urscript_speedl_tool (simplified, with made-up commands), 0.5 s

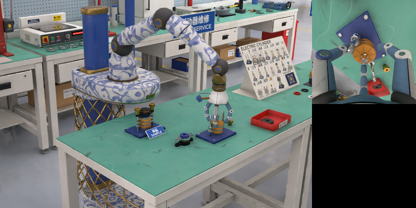R 279 776 1858, 0 100 0, 28 0 96, 72, tips 0 -44 147, 38 22 146, -39 22 147. Base. Camera 848, 0 35 94, 100 -1 0

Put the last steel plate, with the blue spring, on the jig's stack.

speedl(in_tool([0.002, 0.000, -0.098, 0.00, 0.00, 0.00]), a=5)
rq_move(126)
set_thumb([0.000, 0.002, 0.000])
set_index([0.000, 0.000, 0.000])
set_middle([0.000, 0.000, 0.000])
set_base([0.000, 0.000, 0.000])
